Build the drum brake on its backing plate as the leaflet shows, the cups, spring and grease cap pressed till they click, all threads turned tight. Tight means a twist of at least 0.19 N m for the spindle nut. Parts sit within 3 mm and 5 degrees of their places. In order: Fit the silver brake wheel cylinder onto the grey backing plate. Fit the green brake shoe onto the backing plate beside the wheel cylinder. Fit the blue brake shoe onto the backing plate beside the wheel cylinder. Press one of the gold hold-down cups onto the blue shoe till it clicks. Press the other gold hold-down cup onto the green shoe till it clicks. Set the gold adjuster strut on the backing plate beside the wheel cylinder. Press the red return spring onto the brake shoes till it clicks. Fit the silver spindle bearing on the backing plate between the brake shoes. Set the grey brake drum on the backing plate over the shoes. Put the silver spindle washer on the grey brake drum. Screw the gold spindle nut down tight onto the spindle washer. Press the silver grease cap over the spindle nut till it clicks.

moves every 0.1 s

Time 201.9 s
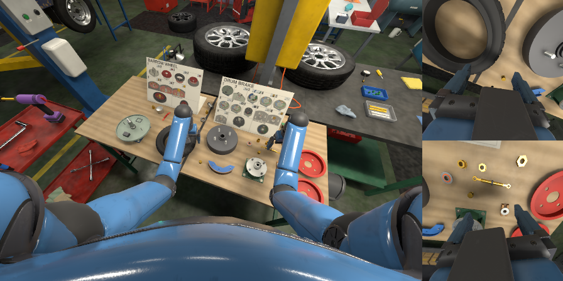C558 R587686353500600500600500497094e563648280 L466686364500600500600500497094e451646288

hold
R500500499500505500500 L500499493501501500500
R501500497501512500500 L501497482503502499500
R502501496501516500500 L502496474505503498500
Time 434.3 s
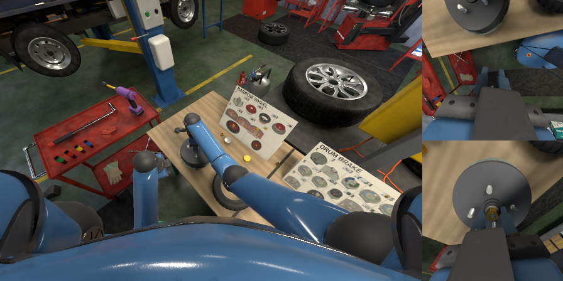C558 R474695360500600499513499401036e518635294 L444674317502597526534523409023e443655231

R500500500500448500500
R501500500500448500500
R501499499500447500500
R500499499500447500500
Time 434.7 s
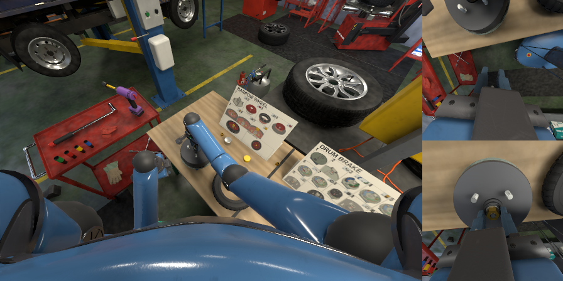C558 R475695360500600499580499440036e518635294 L444674317502597526534523409023e443655231

R500500499500447500500
R500500500500447500500
R500500500500448500500
R500500500500448500500
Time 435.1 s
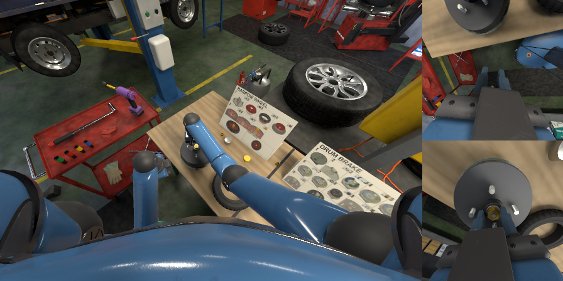C558 R475695360501600500599499517036e518635293 L444674317502597526534523409023e443655231

R500500500500447500500
R501499500500447500500
R501499500500447500500
R500500500500447500500
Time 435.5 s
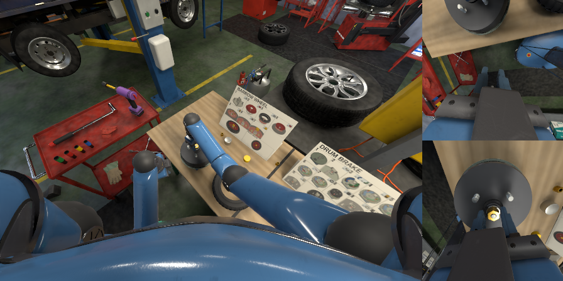C558 R475695360501600500556500583036e518635293 L444674317502597526534523409023e443655231

R500500500500448500500
R500500500500448500500
R500500500500447500500
R500500500500447500500
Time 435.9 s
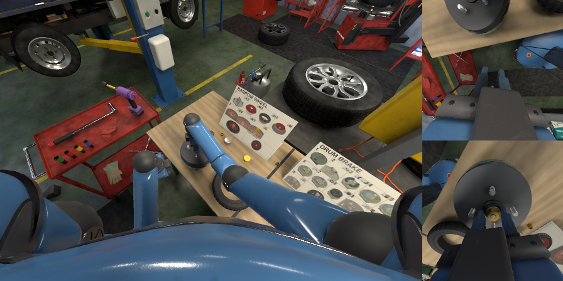C558 R475695360500600500479500598036e519635293 L444674317502597526534523409023e443655231

R500500500500447500500
R500499500500448500500
R500499500500448500500
R500500500500451500500
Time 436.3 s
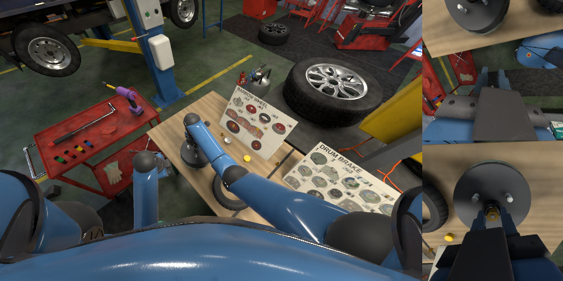C558 R475695360500600500415500553036e519635293 L444674317502597526534523409023e443655231

R500500500500470500500
R500499500501490500500
hold
R500500499500500500500
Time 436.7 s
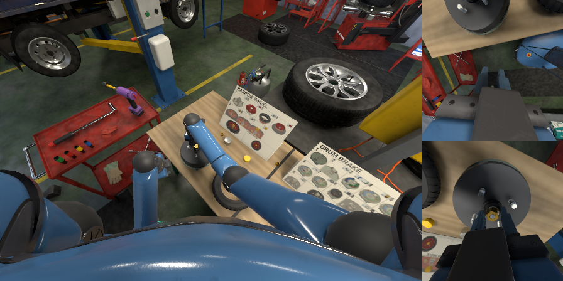C558 R475695360500600501404500528036e519635293 L444674317502597526534523409023e443655231

hold
R500500500500500500464
hold
hold
hold
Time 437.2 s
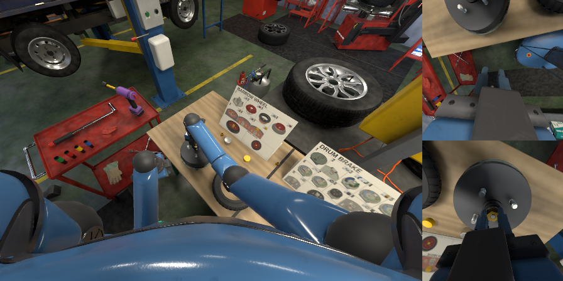C558 R475695360500600501404500528023e519635293 L444674317502597526534523409023e443655231

hold
hold
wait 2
R499500500500523501500
R499500500500545501500
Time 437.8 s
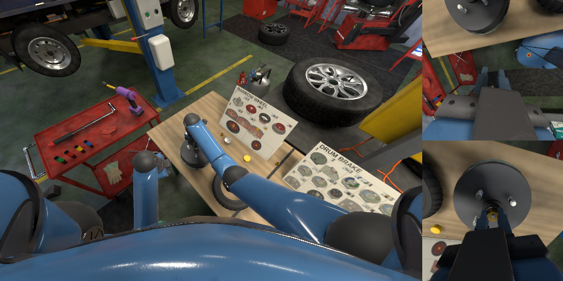C558 R475695360500600501414500550023e519635293 L444674317502597526534523409023e443655231

R500500500500553500500
R500500500500553500500
R500500499500553500500
R500500499500554500500
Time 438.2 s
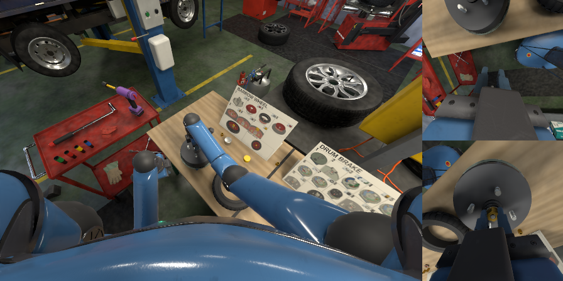C558 R475695360501600500477500597023e518635293 L444674317502597525534523409023e443655231

R500500499500554500500
R500500499500553500500
R500500499500553500500
R500500498500554500500
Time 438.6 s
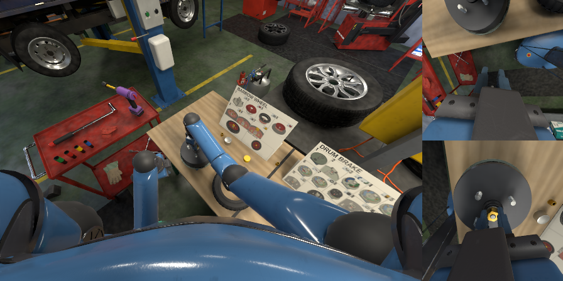C558 R475695360501600500555500584023e518634293 L444674317502597525534523409023e443655231

R500500498500554500500
R499500498500553500500
R499500498500553500500
R499500498500554500500
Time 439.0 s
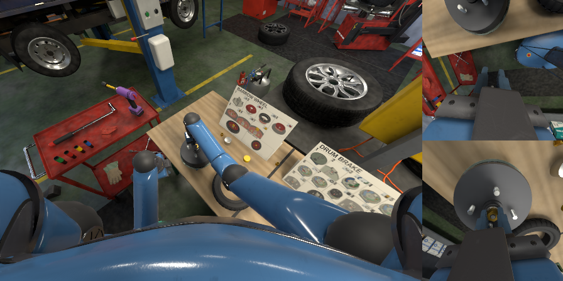C558 R475695360500600499599500517023e518634294 L444674317502597525534523409023e443655231

R499500498500554500500
R499500498500553500500
R498500498500553500500
R498500498500553500500
